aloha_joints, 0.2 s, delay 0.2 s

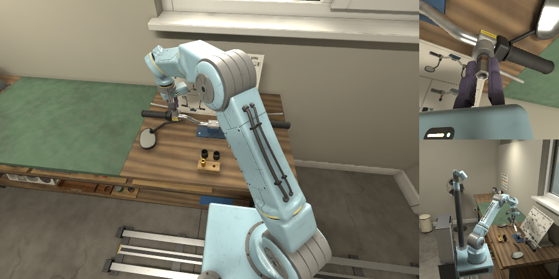R joints -39 44 7 71 -27 77 -12, 518 416 152, 0 0 -100, -59 81 0, 17. Torso joints 490. Base. Camera 12 193 647, 58 7 -81, 12 -99 0
[-0.676, 0.772, 0.114, 1.238, -0.467, 1.347, -0.216, 0.23, 0.490, 0.000, 0.000, 0.000]

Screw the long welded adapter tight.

[-0.777, 0.788, -0.092, 1.204, -0.313, 1.360, 0.531, 0.00, 0.490, 0.000, 0.000, 0.000]
